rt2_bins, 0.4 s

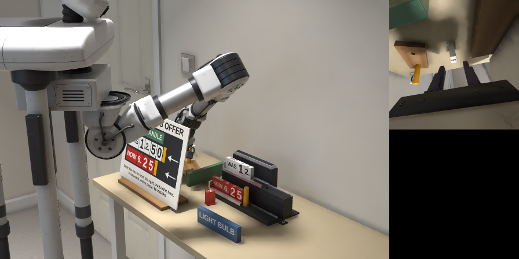R 366 422 75, -38 44 -81, -77 -64 1, 42. Base. Camera 514 -1330 753, -3 95 -31, 100 3 0

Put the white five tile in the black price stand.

0 121 136 105 128 128 130 157 128 128 128
